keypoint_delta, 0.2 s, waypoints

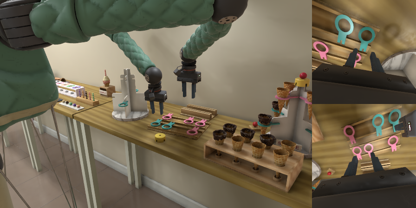R 151 371 1160, 0 100 0, -81 0 58, 39. L -13 475 1214, 5 99 12, -91 0 41, 39. Base. Camera 555, -1 33 94, 100 4 0

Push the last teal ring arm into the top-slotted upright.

R500500500 L500515499499501501499501500
